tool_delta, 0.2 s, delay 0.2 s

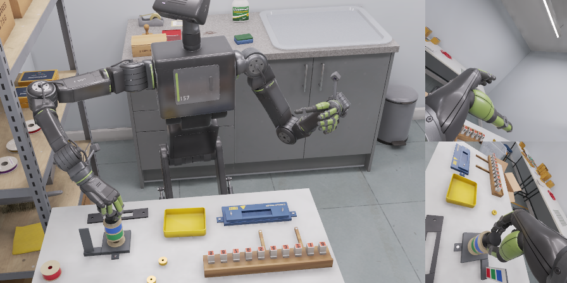R -343 1036 1094, -1 100 1, 91 1 -41, 27, tips 16 26 124, 23 68 125, 6 68 125, -10 40 63, -21 39 57. L 274 796 1252, -90 -9 -42, -43 29 85, 96, tips 15 12 123, 21 -106 124, 4 -106 125, -13 -107 122, -28 -104 102. Base. Camera 2023, -2 58 82, 100 3 0

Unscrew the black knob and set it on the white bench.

R499500500500500404485t503537484i498478492m499480491r500500495l500500497 L500500500500500500500 B500500500
